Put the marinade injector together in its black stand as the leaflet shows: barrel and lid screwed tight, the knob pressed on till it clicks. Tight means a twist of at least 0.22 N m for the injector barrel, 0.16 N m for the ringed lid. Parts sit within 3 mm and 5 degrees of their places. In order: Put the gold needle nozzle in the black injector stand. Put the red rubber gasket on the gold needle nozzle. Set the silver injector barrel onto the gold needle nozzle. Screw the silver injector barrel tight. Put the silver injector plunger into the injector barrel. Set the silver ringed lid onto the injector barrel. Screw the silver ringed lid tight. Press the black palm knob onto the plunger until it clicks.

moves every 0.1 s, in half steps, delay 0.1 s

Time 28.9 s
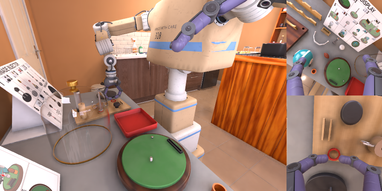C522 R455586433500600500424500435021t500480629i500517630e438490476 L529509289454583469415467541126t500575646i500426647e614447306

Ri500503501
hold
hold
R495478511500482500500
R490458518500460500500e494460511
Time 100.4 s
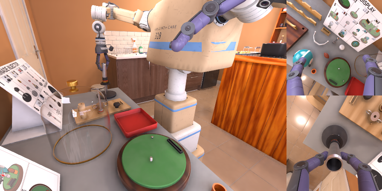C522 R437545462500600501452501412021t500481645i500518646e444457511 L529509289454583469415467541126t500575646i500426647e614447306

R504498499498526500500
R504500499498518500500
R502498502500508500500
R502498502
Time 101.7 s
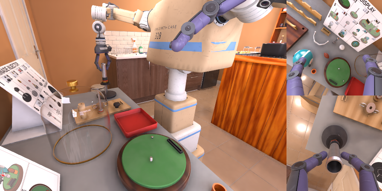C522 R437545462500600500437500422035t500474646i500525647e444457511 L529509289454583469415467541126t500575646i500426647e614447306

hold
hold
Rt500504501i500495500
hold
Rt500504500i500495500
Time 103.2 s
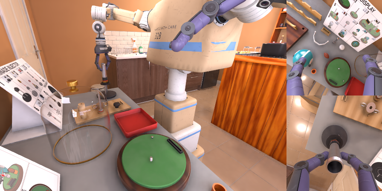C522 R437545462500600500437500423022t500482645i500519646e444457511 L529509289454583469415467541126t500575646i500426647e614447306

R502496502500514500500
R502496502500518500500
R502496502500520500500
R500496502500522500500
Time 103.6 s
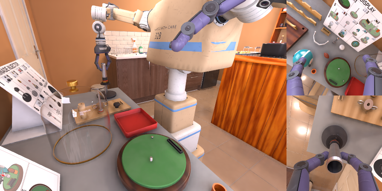C522 R437545462500600500429500429022t500482645i500519646e443458511 L529509289454583469415467541126t500575646i500426647e614447306

R500496502500524500500
R502496502500520500500
hold
hold
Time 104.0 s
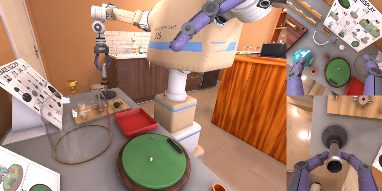C522 R437545462500600500421500439022t500481645i500519646e443458511 L529509289454583469415467541126t500575646i500426647e614447306

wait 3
R500496502500504500500
hold
hold
Rt500525488i500462480
Rt500509497i500486495
R502494502t500499500i500501500
Rt500497500i500503500
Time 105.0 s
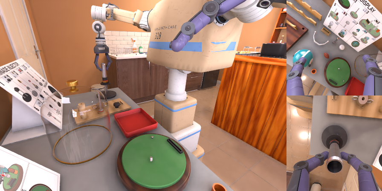C522 R437545462500600500420500439024t500480645i500520647e443458511 L529509289454583469415467541126t500575646i500426647e614447306

Rt500496500i500504500
Rt500494500i500505500
Ri500504500
Ri500502500
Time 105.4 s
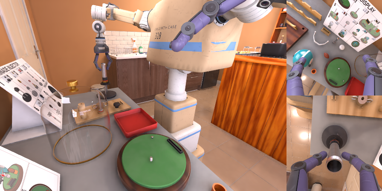C522 R437544462500600500420500440035t500474646i500525647e444458511 L529509289454583469415467541126t500575646i500426647e614447306

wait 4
R502500502
hold
hold
hold
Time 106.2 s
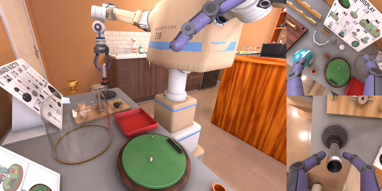C522 R437545462500600500420501440037t500473646i500527647e443458511 L529509289454583469415467541126t500575646i500426647e614447306

R500472502t500504501i500495500e508468497
R500446500498500500500e516450500
R502424488493502497500t500505500e517458506
R506422471486504490500t500507498i500489497e511480506
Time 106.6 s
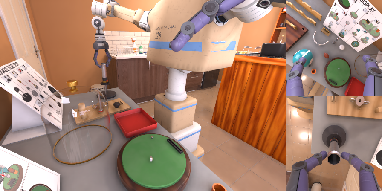C522 R437538462500600499420500440030t500476646i500523647e445453512 L529509289454583469415467541126t500575646i500426647e614446306

R507454438473508482500t500502500i500499500e501504504
R509496408460510473500e490528499
R511530393453512470500
R512544387452512473500t500499500
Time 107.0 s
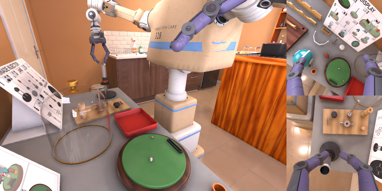C522 R439531446514596477416500445025t500479646i500520646e446452513 L529509289454583469415467541126t500575646i500426647e614447306

R514548387450512473500
R514550387450514473500
R513552391450514473500
R513552397452514477500e486584476
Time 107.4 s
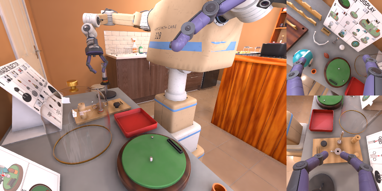C522 R442541421529579446412500453026t500478646i500521647e441467510 L529509289454583469415467541126t500575646i500426647e614447306

R511544420461512481500e493572477
R508534444470510488500e497558482
R506518471481506495500
R503506492
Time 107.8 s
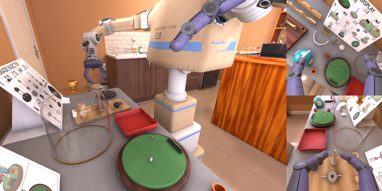C522 R444549404533559426409500459026t500478646i500521647e439482505 L529509289454583469415467541126t500575646i500426647e614447306

hold
hold
R507518491
R509534480
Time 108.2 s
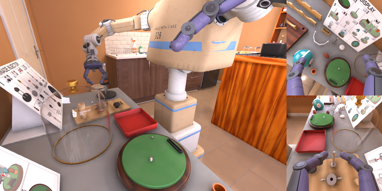C522 R444550404533558426409499459026t500478646i500521647e439483505 L529509289454583469415467541126t500575646i500426647e614447306

R511542478
R510536484
R507524493500500500500
hold
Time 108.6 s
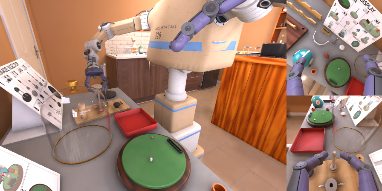C522 R446558399533558426409500459026t500478646i500521647e439488500 L529509289454583469415467541126t500575646i500426647e614447306

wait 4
R500496502
hold
R500496502
hold
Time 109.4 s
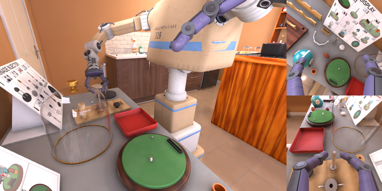C522 R446559399533558426409500459026t500478646i500521647e439489499 L529509289454583469415467541126t500575646i500426647e614447306

hold
Rt500505500i500495500
hold
Rt500505500i500495500
Rt500505500i500495500
Rt500505500i500495500
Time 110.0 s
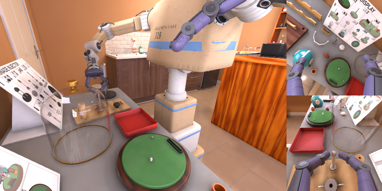C522 R446559399533558426409500459017t500483646i500517647e439489499 L529509289454583469415467541126t500575646i500426647e614447306

Rt500505500i500495500
Rt500505500i500495500
Rt500501500i500499500
Rt500510495i500485493
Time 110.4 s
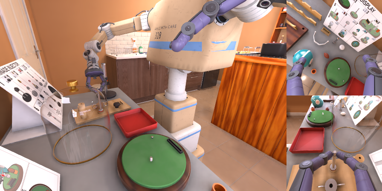C522 R446558399533558426409500459007t500489647i500512647e439489499 L529509289454583469415467541126t500575646i500426647e614447306

Rt500519490i500471484
Rt500525485i500463476
R500496502
R500490502t500525486
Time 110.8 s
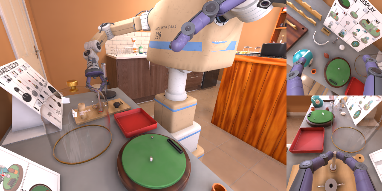C522 R446559399533558426409500459004t500491645i500510646e439489499 L529509289454583469415467541126t500575646i500426647e614447306

R501472508t500524486
R501452518500502500500
R497434547500508500500
R491422574500512500500
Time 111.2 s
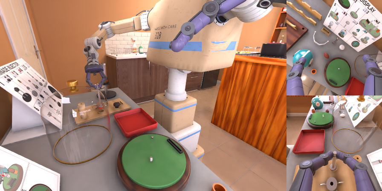C522 R446552402532558425408500461003t500491645i500510646e439486502 L529509289454583469415467541126t500575646i500426647e614447306

R491412588500514500500
R491408590500514498500
R489404593500514498500
R489406591500514498500
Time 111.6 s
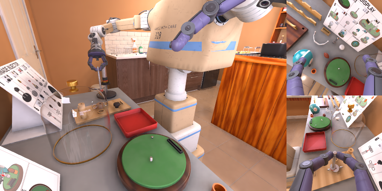C522 R443531422522558422404500472003t500491645i500510646e450476528 L529509289454583469415467541126t500575646i500426647e614447306

R491406590500516500500
R491404590500516500500
R491402592500514500500
R491408590500514498500
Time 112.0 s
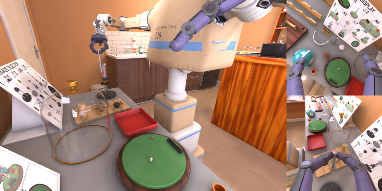C522 R440514439513558420401499483003t500491645i500510646e462474540 L529509289454583469415467541126t500575646i500426647e614447306

R489428593502514498500
R489452593502514498500e546520526
R491482580500512498500e541526520
R494506557500508498500
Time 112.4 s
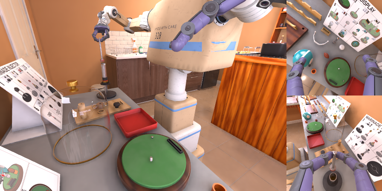C522 R438502458505558419400500494003t500491645i500510646e475476549 L529509289454583470415467541126t500575646i500426647e614447306

R498510531
hold
hold
hold
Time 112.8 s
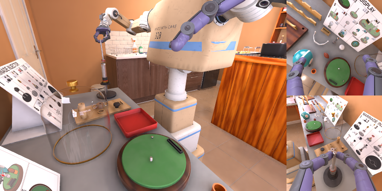C522 R437504464503558418400500496003t500491645i500510646e480479551 L529509289454583469415467541126t500575646i500426647e614446306

hold
hold
hold
hold
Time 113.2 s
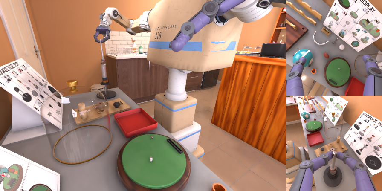C522 R437504464503558419400500496003t500491645i500510646e479479551 L529509289454583469415467541126t500575646i500426647e614446306

R502498500
hold
hold
hold
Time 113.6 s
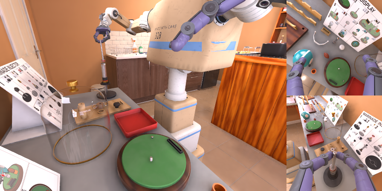C522 R437504464503558419400500496003t500491645i500510646e479479551 L529509289454583469415467541126t500575646i500426647e614446306

R502504500501500504500
R504510497
R504512497
R502510500500500502500
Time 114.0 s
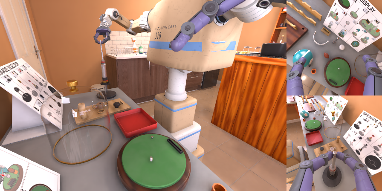C522 R437506463502558419400499496003t500491645i500510646e480479551 L529509289454583469415467541126t500575646i500426647e614446306

R502506502
Rt500523487i500463476
hold
hold
R502520500
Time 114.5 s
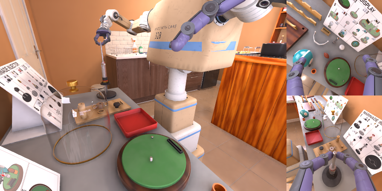C522 R437507463502558419400498496003t500491645i500510646e480479552 L529509289454583469415467541126t500575646i500426647e614446306

R502546500
R502564502
R502566502
R504566501
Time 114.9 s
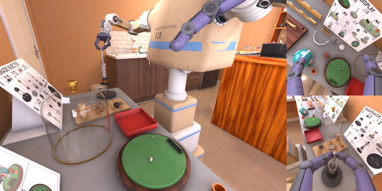C522 R437518463502558419400498496003t500491645i500510646e482480552 L529509289454583469415467541126t500575646i500426647e614446306

R504562501
R502548502
R502530502
R502512502
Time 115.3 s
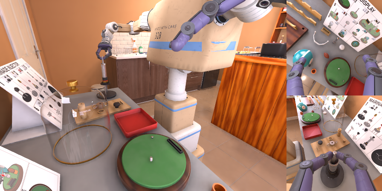C522 R437529463502558419400498496003t500491645i500510646e482480552 L529509289454583469415467541126t500575646i500426647e614446306

hold
hold
Rt500512494i500480490
Rt500501500i500499500
Rt500498500i500502500
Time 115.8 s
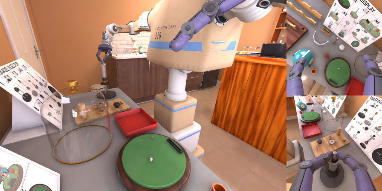C522 R437531463502558419400498496004t500490645i500510646e482480552 L529509289454583469415467541126t500575646i500426647e614446306

Rt500496500i500504500
Rt500490499i500510499
Rt500479500i500519500
Rt500484500i500516500
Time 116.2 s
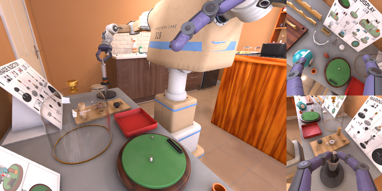C522 R437531463502558419400498496015t500484645i500516646e482480552 L529509289454583469415467541126t500575646i500426647e614446306

hold
Rt500498500i500503500
hold
hold
R502496500
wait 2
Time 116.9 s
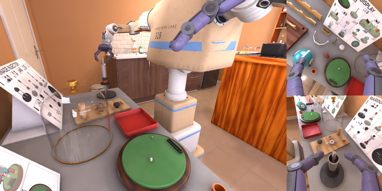C522 R437531463502558419400498496046t500468646i500531647e482480552 L529509289454583469415467541126t500575646i500426647e614446306

R502484500
R504464499
R504456483504492501500
R504466459512478502500
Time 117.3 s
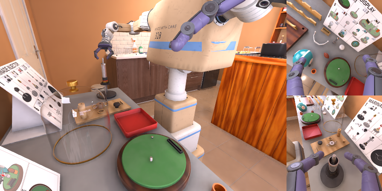C522 R437526463502559419400498496046t500468646i500531647e482480552 L529509289454583469415467541126t500575646i500426647e614446306

R504478431521466503500
R504488404529454506500
R508492386532446510500e358436371
R511494377534442513500
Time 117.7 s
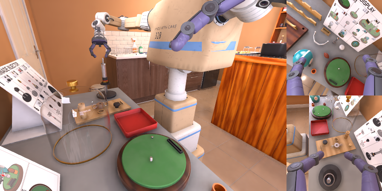C522 R438523447521571433405498468046t500468646i500531647e463473541 L528509289454583469415467541126t500575646i500426647e614446306

R512512387535438519500
R513548409532438524500
R512580432527436530500
R509600452519438536500
